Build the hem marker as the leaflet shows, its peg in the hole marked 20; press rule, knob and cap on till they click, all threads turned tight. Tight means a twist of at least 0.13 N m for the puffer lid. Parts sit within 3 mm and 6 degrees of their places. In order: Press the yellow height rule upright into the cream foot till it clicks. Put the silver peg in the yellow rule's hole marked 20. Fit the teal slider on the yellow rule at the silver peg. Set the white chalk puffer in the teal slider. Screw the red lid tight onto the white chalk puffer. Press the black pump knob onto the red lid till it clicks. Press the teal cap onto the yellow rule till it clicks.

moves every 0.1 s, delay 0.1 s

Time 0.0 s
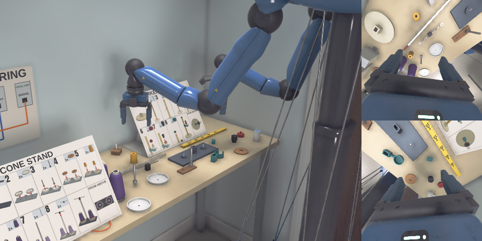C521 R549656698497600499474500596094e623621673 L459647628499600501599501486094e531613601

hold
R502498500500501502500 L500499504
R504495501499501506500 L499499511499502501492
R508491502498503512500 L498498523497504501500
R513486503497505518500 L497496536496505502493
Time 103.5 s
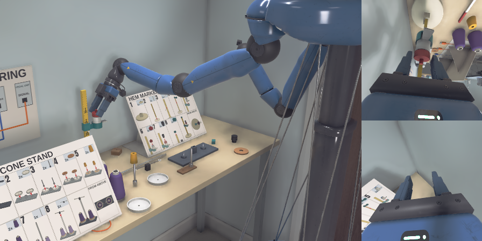C521 R568620759483557580598500521052e623645682 L413643646457579456571500429049e506602629

L501499499500498500500
hold
L500500500
hold
L500500500500505500500
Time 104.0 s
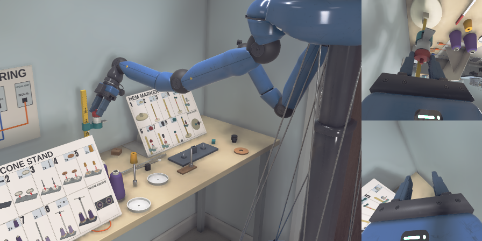C521 R568620759483557580598500521052e623645682 L413643646458579456572500431038e506601629

L499500501500514500490
L499500501500525499500
L499500501500535499500
L499500502499542499500
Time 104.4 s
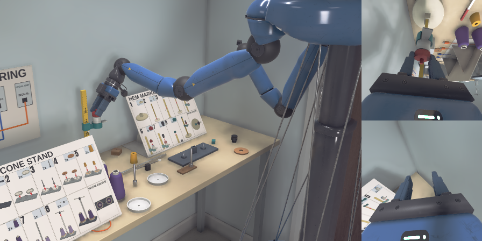C521 R568620759483557580598500521052e623645682 L413643646446580473543499410038e512614623

L499500502499544499500
L499501502499544499500
L500501503499544500500
L500501503499544500500
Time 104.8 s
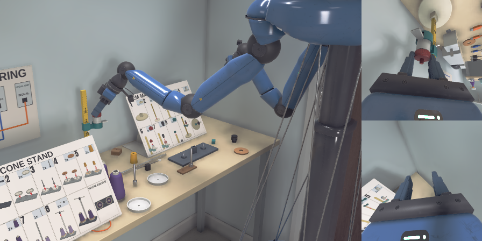C521 R568620759483557580598500521052e623645682 L413643647441580507485498401038e516624611

L501501502499544499500
L501500501499539499500
L501500501499529499500
L500500501500518500500
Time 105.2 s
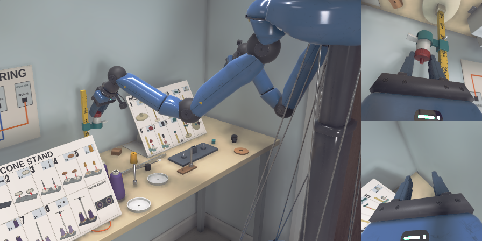C521 R568620759483557580598500521052e623645682 L413643648456581539431497428038e511621604

L500500500500508500500
hold
hold
L500500499500500500511
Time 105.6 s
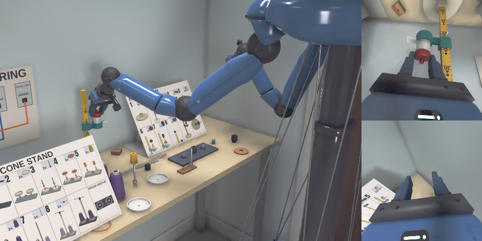C521 R568620759483557580598500521052e623645682 L413643649461581544423497436038e510621604

hold
hold
hold
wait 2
L500499500500498500500
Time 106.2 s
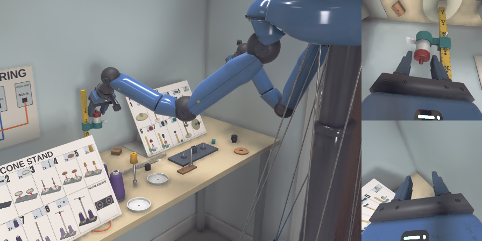C521 R568620759483557580598500521052e623645682 L413643648461581544423497436049e510621604

L500499500500491500500
L500500500500482500500
L499500499500470501500
L499500498501461501500
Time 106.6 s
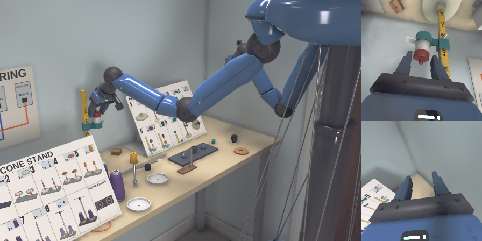C521 R568620759483557580598500521052e623645682 L413643648453581535438497422049e514623607

L499499498501457501500
L499499498501456501500
L500499498501456501500
L500500497500455501500
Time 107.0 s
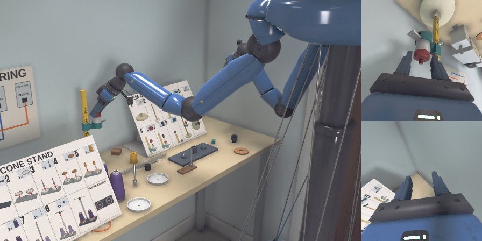C521 R568620759483557580598500521052e623645682 L412643647440580494507499400049e516622616

L501500497500455501500
L502499498501458501500
L502499498501466501500
L502499498501476501482
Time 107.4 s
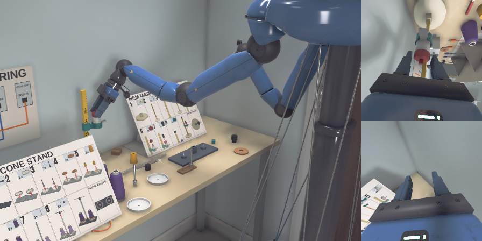C521 R568620759483557580598500521052e623645682 L413643646453579461564500423049e508606627

L502499499500488500500
hold
hold
L500500500501500500500
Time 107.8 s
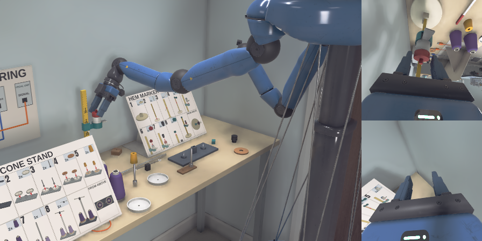C521 R568620759483557580598500521052e623645682 L413643646457579456572500430038e506601629

hold
L500500500500501500500
L499500500500509500500
L499500501500519500490
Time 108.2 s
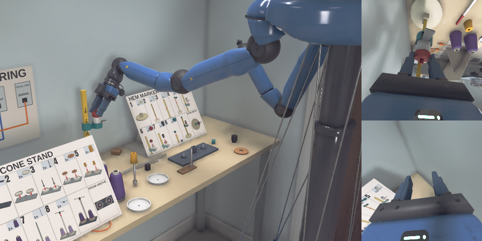C521 R568620759483557580598500521052e623645682 L413643646455579459568500426038e507604628

L499500501499530499500
L499500502499539499500
L499500502499543499500
L499500502499544499500
